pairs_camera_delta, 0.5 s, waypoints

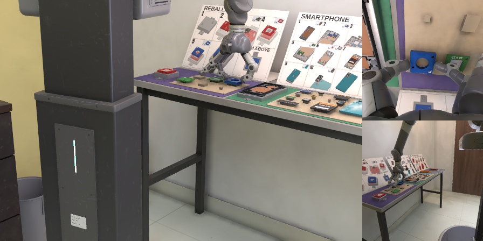R 200 -155 1828, -2 95 31, -82 -19 55, 51, tips 0 -38 161, 30 124 157, 0 36 163, -30 124 157. Base. Camera 438, 2 -95 -31

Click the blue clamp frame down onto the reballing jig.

position x=+0 y=+4 z=+1 rotation rx=+0.1 ry=+0.0 rz=-0.1 grip=-18 thumb thumb_x=+0 thumb_y=+3 thumb_z=+0 index index_x=+0 index_y=-5 index_z=+4 middle middle_x=+0 middle_y=-6 middle_z=-3 ring ring_x=+0 ring_y=-7 ring_z=+6 | base forward=+0 left=+0 turn_left=+0.0
